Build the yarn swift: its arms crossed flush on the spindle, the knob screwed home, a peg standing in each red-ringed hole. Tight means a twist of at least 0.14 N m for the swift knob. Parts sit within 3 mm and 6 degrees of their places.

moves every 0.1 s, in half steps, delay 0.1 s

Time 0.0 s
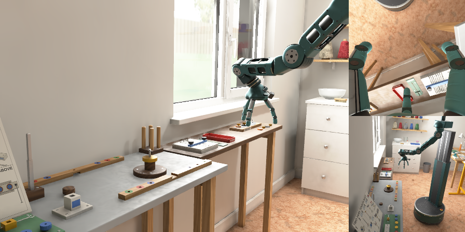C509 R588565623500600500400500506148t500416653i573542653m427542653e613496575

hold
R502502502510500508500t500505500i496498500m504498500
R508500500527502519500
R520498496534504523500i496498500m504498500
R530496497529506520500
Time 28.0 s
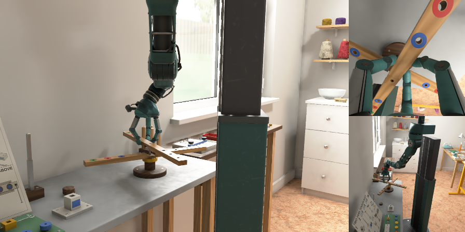C509 R473578569499600493588504548029t500469651i517510649m483510649e490505517

R500516500496500501500i495483495m504483494
R500516498i495483494m504483493
R500514500i495483494m504483494
R500516500i495483494m504483494
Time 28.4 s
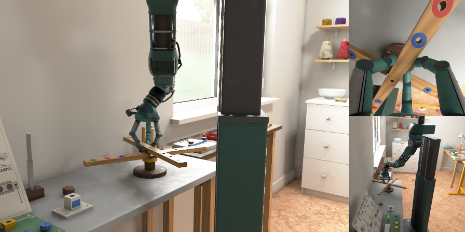C509 R473582569499600490588506548029t500469651i517510649m483510649e490502521

R500516500t500529486i495483494m504483494
R500514500502500500500i495483494m504483494
R500510500505500497500i495483494m504483494
R500508498505500495500i495483494m504483494
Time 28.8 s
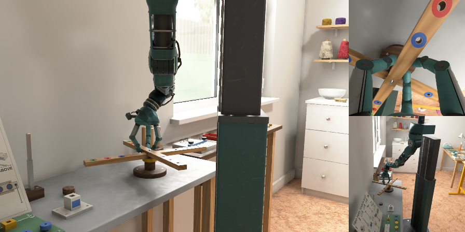C509 R473585569499600491588505548029t500469651i517510649m483510649e490501522

R500506498503500497500i495483494m504483495
Ri495483494m504483494
R500500500502500500500i495483494m504483494
Ri495483494m504483494
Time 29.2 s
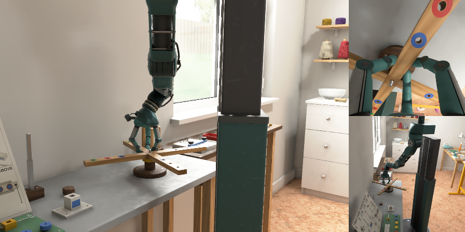C509 R473586569501600494588502548029t500469651i517510649m483510649e489502520

Ri495483494m504483494
R500500500t500522490i494491496m506490496
Rt500508498i499496499m501496499
R500500500500502500500t500499500i501500500m499500500
Rt500499500i501501500m499501500
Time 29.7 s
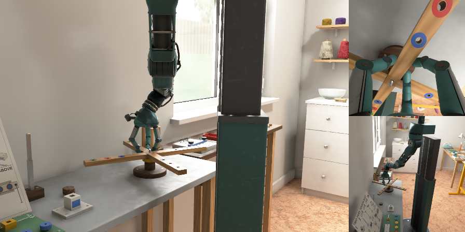C509 R473586569501600495588502548031t500468652i517510649m483510649e489503520

Rt500499500i502501500m498501500
Rt500499500i502501500m498501500
R500498500t500495500i508505501m492505501
R500486500502500500500t500488500i518510502m482510502
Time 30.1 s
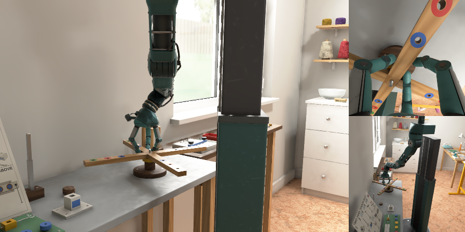C509 R473586569501600495588502547035t500466652i518511649m481511649e489503519

R500472498506500501500i516509503m482510502
R494450491511496502500t500495500m487507502
R487434480511492502500t500501500
R468442458515480501500m499501501
